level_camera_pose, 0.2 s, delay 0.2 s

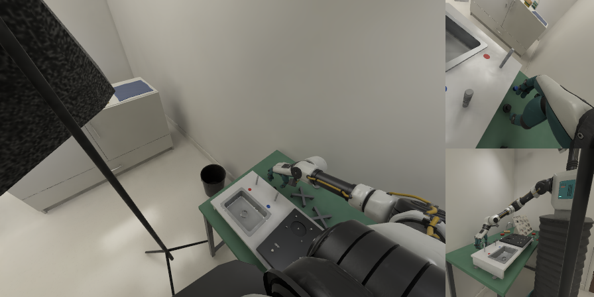R 259 701 490, 0 100 0, -68 -1 74, 44, tips 15 18 124, 24 76 126, 6 76 125, -10 40 66, -22 39 59. Base. Head -30 44. Camera 1568, 0 70 72, 100 0 0
R565675373500600500432499574044t500500500i500500500m500500500r500500500l500500500 B500500500 E500500

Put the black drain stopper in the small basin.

R565685373500600500432500574026t500509500i500491500m500492500r500500501 E501500
